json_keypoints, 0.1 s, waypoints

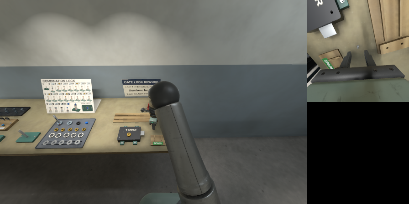R 564 150 38, 0 0 -100, 98 -21 0, 40. Camera 17 151 751, 76 1 -65, 1 -100 0
{"arm": {"points": [564.3, 150.3, 158.2, 534.9, 156.5, 38.1, 594.0, 143.8, 38.2]}}

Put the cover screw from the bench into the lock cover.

{"arm": {"points": [565.2, 153.4, 156.7, 535.8, 159.5, 36.6, 594.9, 146.8, 36.7]}}
